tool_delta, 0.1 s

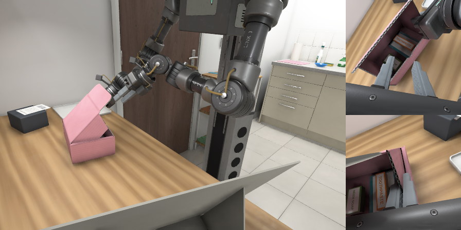R -350 366 831, -70 57 -43, -50 3 86, 2. L -189 274 763, -73 68 1, 44 46 78, 32. Base. Camera 468, 2 40 92, 100 -6 0

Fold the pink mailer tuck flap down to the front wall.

R500500500500501500498 L533498491497515532500 B500500500
